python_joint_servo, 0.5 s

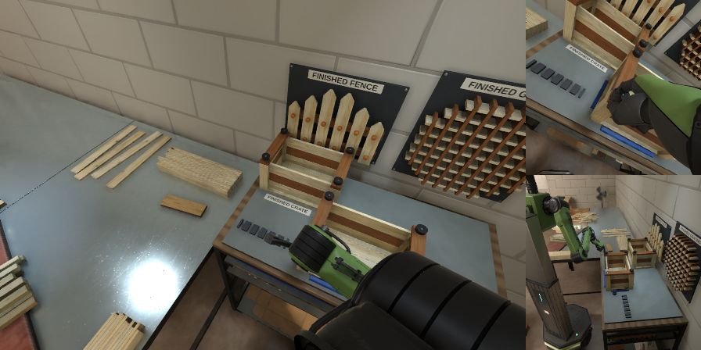R joints -23 30 137 -102 79, 296 -300 1048, -3 15 -99, 45 -88 -15, 0, tips 33 78 94, 29 100 124, 6 40 64, -10 38 58. Torso joints 931. Base. Head -35 47. Camera 115 -44 1686, 56 -39 -73, -58 -82 0
arm.servo_j([-0.410, 0.520, 2.391, -1.779, 1.378])
arm.gripper.move(0.000)
arm.move_thumb(0.033, 0.078, 0.094)
arm.move_index(0.029, 0.100, 0.124)
arm.move_middle(0.006, 0.040, 0.064)
arm.move_ring(-0.010, 0.038, 0.058)
torso.move(0.931)
base.move(0.000, 0.000, 0.000)
head.move(-0.613, 0.819)

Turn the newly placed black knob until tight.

arm.servo_j([-0.337, 0.532, 2.334, -1.909, 1.523])
arm.move_thumb(0.032, 0.079, 0.095)
arm.move_index(0.031, 0.113, 0.120)
arm.move_ring(-0.009, 0.038, 0.059)
